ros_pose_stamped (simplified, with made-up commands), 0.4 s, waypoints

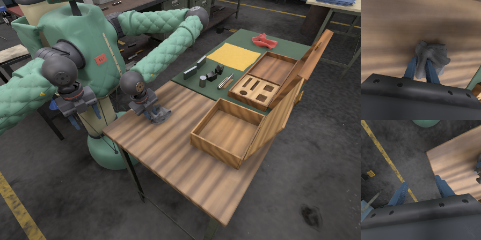R 409 -444 131, 0 0 -100, 46 89 0, 70. L 552 -244 24, 12 24 -96, 45 85 27, 25. Base. Camera 905 -749 635, -26 63 -73, 93 37 -1
right_pose: {position: {x: 0.4091, y: -0.4439, z: 0.1311}, orientation: {x: 0.238, y: 0.971, z: 0.001, w: 0.000}}
right_gripper: {position: 0.0697}
left_pose: {position: {x: 0.5517, y: -0.2438, z: 0.0241}, orientation: {x: 0.236, y: 0.962, z: 0.132, w: 0.032}}
left_gripper: {position: 0.0245}
base: {forward: 0.0000, left: 0.0000, turn_left: 0.000}

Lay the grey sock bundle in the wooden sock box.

right_pose: {position: {x: 0.4096, y: -0.4443, z: 0.1314}, orientation: {x: 0.238, y: 0.971, z: 0.004, w: -0.002}}
left_pose: {position: {x: 0.5554, y: -0.2350, z: 0.0188}, orientation: {x: 0.237, y: 0.963, z: 0.126, w: 0.030}}
left_gripper: {position: 0.0000}
base: {forward: 0.0001, left: -0.0006, turn_left: 0.000}
